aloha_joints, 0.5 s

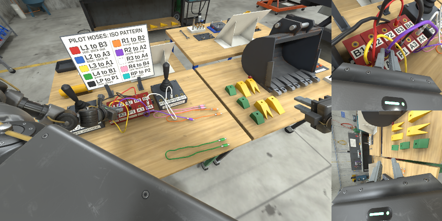R joints 79 65 -88 116 -21 -28 -20, 635 -302 305, 83 35 -44, -20 -56 -81, 27. L joints 58 82 -123 120 32 -34 -105, 425 479 83, 78 1 -63, 1 -100 0, 13. Torso joints 804. Base. Head 25 53. Camera 118 31 691, 54 26 -80, 42 -91 0
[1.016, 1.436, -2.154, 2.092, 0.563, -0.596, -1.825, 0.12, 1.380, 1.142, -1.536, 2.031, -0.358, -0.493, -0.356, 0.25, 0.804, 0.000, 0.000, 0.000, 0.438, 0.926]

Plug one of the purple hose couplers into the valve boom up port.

[0.965, 1.398, -2.120, 2.037, 0.538, -0.600, -1.795, 0.00, 1.385, 1.134, -1.536, 2.027, -0.366, -0.497, -0.351, 0.25, 0.803, 0.000, 0.000, 0.000, 0.437, 0.926]
